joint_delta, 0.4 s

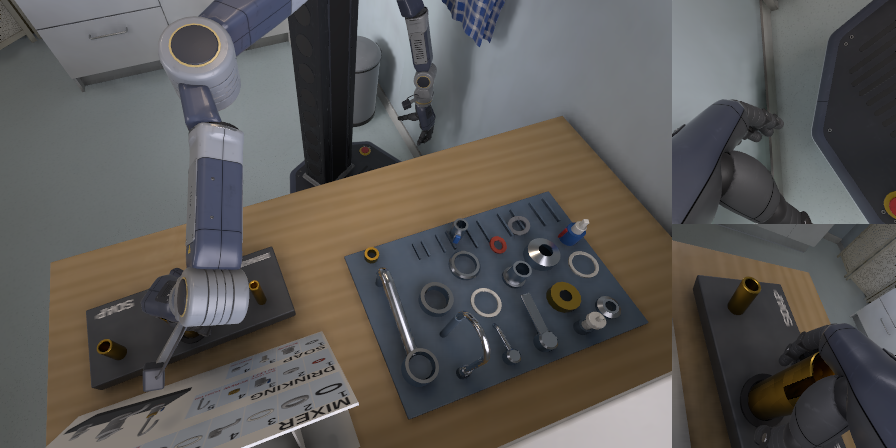R joints 78 79 -104 31 63 -91 121, 232 -747 873, 0 0 -100, -95 -30 0, 65, tips 16 7 124, 21 87 126, 4 87 126, -13 90 122, -27 90 109. L joints -13 -19 15 37 23 -12 -23, 82 239 436, -49 0 -87, -87 0 49, 96, tips 15 12 123, 21 -106 124, 4 -106 125, -13 -107 122, -28 -104 102. Torso joints 606. Base. Camera 543 -718 1505, -33 38 -86, 76 65 0

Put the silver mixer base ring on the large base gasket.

R511514506524500484502501t500500500i500500500m500500500r500498500l500500500 L499500500499501500500500 B500500500
